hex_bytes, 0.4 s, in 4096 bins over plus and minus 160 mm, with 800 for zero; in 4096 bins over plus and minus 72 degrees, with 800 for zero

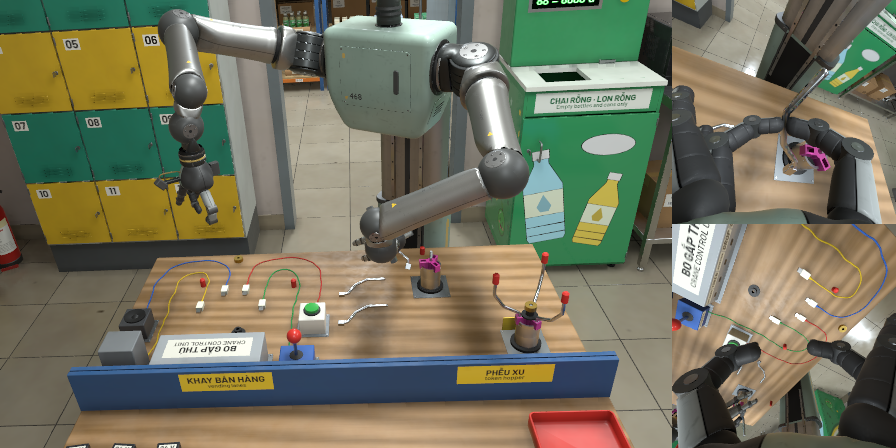R -357 695 1236, 0 100 0, -57 1 82, 45, tips 0 -32 129, 23 101 131, 0 30 130, -23 102 129. L 100 834 1322, 16 46 87, 93 -36 2, 1, tips 0 11 129, 23 -92 137, 0 -8 131, -23 -86 141. Base. Camera 996, -3 51 86, 100 5 0

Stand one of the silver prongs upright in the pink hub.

7FB7F97FD800800800A468008008008008037F38008008008008008008308B07D779F9CE637FFF8007E67F380086483E8008197DA80083681A800800800
